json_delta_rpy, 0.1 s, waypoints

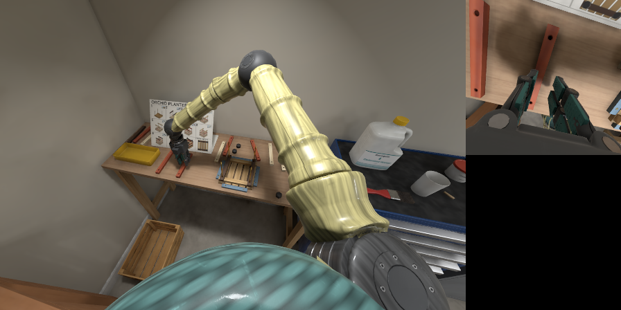R 831 -82 61, -1 -1 -100, -64 -76 1, 31. Base. Head -27 46. Camera 123 -37 781, 62 -32 -72, -45 -89 0

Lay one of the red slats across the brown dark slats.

{"arm": {"position": {"x": 5.7, "y": 7.8, "z": -8.0}, "rotation": {"roll": 0.5, "pitch": -0.5, "yaw": -0.4}}, "base": {"forward": -0.1, "left": 0.0, "turn_left": 0.0}}
